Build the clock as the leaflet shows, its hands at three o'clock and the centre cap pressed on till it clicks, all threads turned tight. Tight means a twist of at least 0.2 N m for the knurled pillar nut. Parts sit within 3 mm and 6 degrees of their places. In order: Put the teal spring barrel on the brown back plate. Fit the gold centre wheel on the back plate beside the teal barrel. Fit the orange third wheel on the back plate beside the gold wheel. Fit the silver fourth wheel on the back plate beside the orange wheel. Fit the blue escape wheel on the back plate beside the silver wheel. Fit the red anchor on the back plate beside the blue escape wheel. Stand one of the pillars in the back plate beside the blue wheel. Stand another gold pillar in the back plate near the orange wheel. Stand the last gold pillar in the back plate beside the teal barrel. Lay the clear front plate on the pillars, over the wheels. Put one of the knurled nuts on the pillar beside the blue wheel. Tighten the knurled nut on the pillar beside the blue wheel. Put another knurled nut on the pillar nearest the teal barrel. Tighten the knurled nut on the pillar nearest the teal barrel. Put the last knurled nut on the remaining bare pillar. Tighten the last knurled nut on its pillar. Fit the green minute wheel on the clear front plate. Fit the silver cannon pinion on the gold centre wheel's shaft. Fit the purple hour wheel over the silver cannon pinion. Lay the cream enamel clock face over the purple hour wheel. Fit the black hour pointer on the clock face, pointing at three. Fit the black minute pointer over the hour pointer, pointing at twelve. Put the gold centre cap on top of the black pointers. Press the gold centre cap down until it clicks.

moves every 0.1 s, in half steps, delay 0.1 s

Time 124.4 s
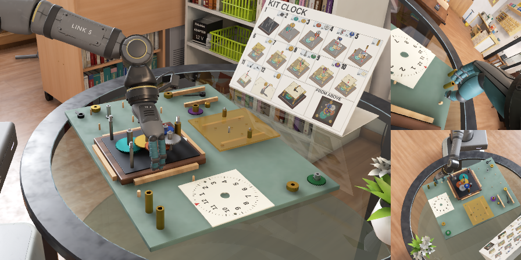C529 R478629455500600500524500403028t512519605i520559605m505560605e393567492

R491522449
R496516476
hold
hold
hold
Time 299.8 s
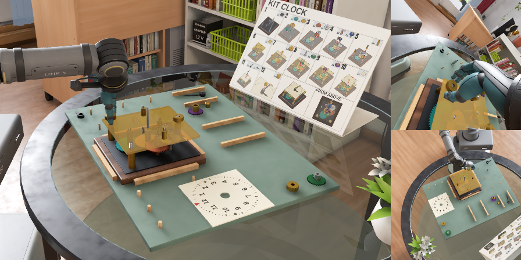C529 R449632511500600501484499599033t513516605i520562605m505562605e381587463

hold
hold
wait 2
Rt500506499i500496500m500495500
R502500498498500500500
Rt500506500i500496500
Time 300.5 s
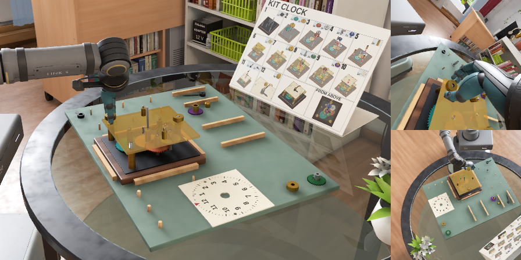C529 R449631511500600500482500598029t513518604i520560605m505560605e382587464

Ri500496500m500495500
R500498500t500498500i500496500
R500498500500508500500i500496500m500495500
R500498500500546500500t500504499i500499500m500499500
R500498500500590500500t500512498i499497499m500496498
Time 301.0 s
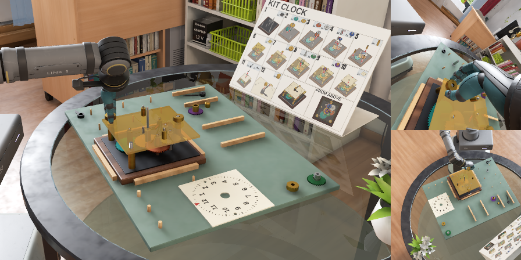C529 R449631511500600500484500599023t513520604i520556605m505555606e382587464

R500498500500624500500t501518496i499494498m500494497
R500498500502638500500t502518495i499492497m500492496
R500498500502642498500i499491498m500492497
R500496502502640498500t503518495
R500496502502636498500m499492497
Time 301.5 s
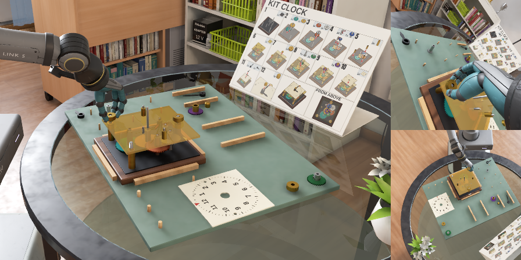C529 R449631511500600499567501574019t511523604i520555605m506554605e362572468

R500498500502632500500t504518495e449408683
R500500502502624500500
R502502502500618500500
R503504504500614502500
R502502502500622500500
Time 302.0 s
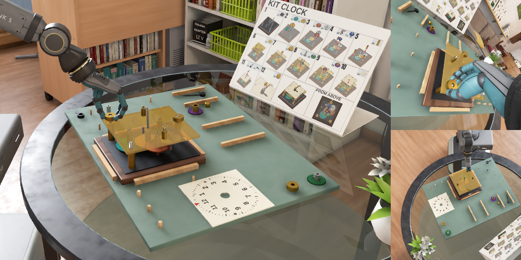C529 R449631511499600500600501492018t512524605i520555606m505554605e351554501

R502500502500632500500
R502498502498640498500
R504498501498642498500
R504498501496642499500e593524582
R502498502498642500500
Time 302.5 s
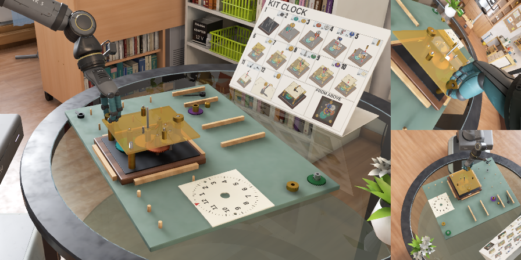C529 R449631511500600502550502413018t511523605i520554605m505554605e361553515

R502498502498642500500t505518494m500493498
R502498502498642500500
R502498502498642500500
R502498502500640500500
R502498500500640500500
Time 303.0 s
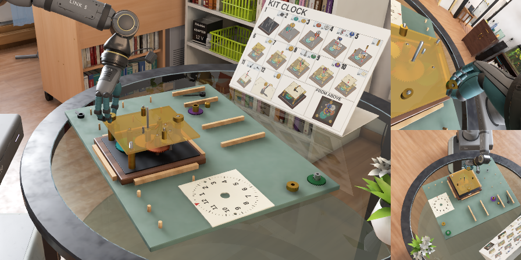C529 R449631511501600500442500418018t512523604i520554605m505554605e385565531

R502498500502626502500
R502498500502586502500
R502498500
R502498500500514500500
hold
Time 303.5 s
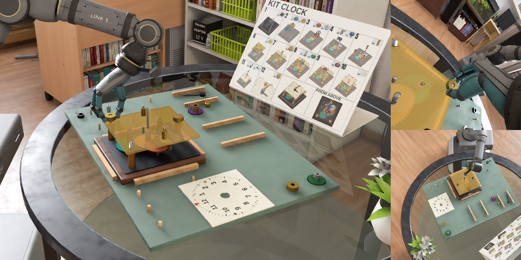C529 R449631511500600500407500463018t512524604i520554605m505554605e395573530

hold
Rt505516495
Rt502507498i499496499m500497499
Rt500499500i500501500m500501500
Rt500499500
Rt500499500i500502500m500502500
Rt500498500i500502500m500502500
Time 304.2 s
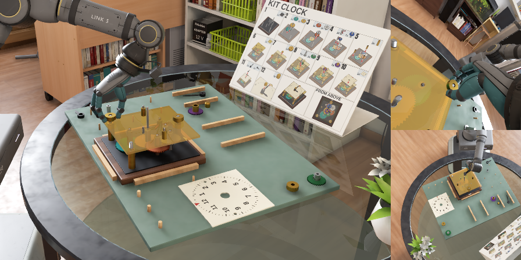C529 R449632511500600500407500464022t511522604i520557606m505556605e395573530

Rt501496500i500504500m500504500
Rt501494500i500506500m500506500
Rt501496500i500504500
Rm501503500
hold
R500500500
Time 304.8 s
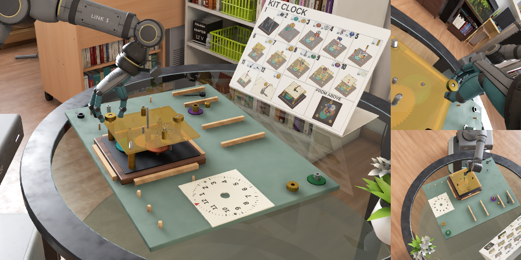C529 R449631511501600500407500464033t512517604i520562606m505562605e395573530

R500500500500498500500
R500500500500468500500
R500500498500424500500
R500500498500386500500
R500498500500366500500
R500498500500360500500
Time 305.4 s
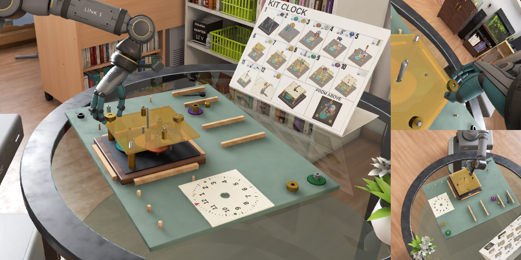C529 R449632511501600501438501422033t512517604i520562606m506562605e387567531

R500498502498360500500
R500498500498360500500
R500498500498360500500
R500498500500360500500
R500500502500360500500
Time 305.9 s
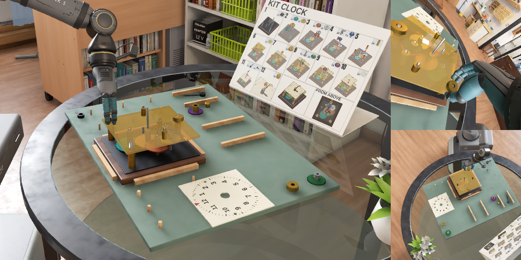C529 R449631511500600500534500406033t512517604i520562606m506562605e366555521

R500500502500360500500
R500500500500362500500
R500498498500368498500e441498429
R499496496502376498500e462506417
R501494496502378498500
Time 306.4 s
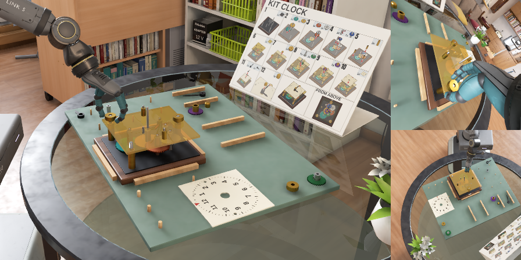C529 R449631511499600499595501468033t512517604i520562606m506562605e354553509

R503496495502374498500
R504500497502368500500
R502506498500362502500
R500510500500360502500
R500508500500360500500
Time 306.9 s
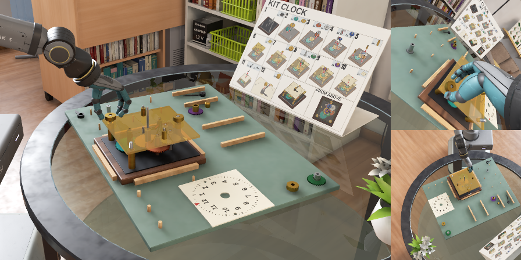C529 R449631511500600499575501566033t512517604i520562606m506562605e358568471

R502506500500360500500
R502502498500362500500
R502502498500378500500
R500500498500420500500
R500498500
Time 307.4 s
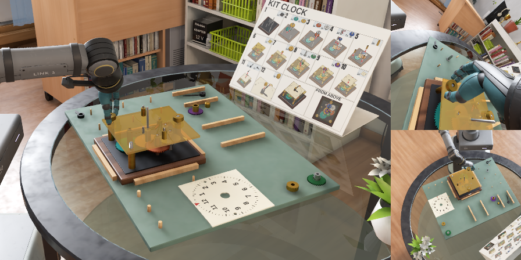C529 R449632511500600500494500600033t512517604i520562606m506562605e379588462

hold
R500496500500498500500
hold
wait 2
Rt500505500i500495500m500495500
R502500502i500494500
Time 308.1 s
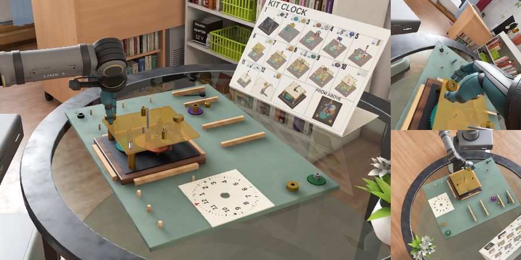C529 R449631511500600500489500599033t512517604i520562606m506562605e381589462

Rt500505500i500494500m500495500
Rt500504500i500494500m500495500
R500500500t500499500i500494500m500495500
R500500500500508500500i500499500m500495500
R500500500498544500500m500495500
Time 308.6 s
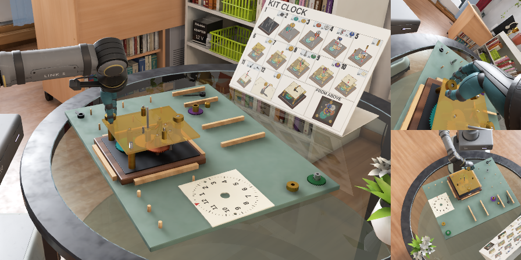C529 R449631511500600500489500599022t513520605i521554606m506554606e381589462

R500498498500588500500t501506499i499495499m500498499
R500498498500622500500t501513498i499491498m499496498e393428506
R500498498502636500500t502519495i498489497m499493496
R500498500502640500500t502518495i498489496m499492496
R500498500502640500500t503518494i498488496m500491496
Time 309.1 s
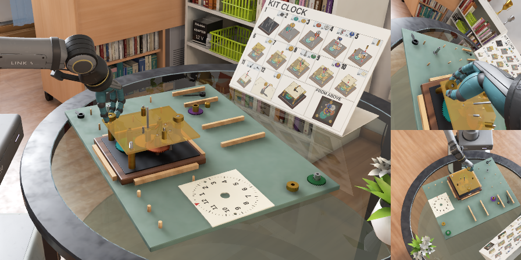C529 R449631511499600499563501578018t512522604i521553606m505553605e361573466

R500496500502634498500
R500496500500628498500
R500500500500622500500t504518495
R500504502502618502500
R500506502502618502500
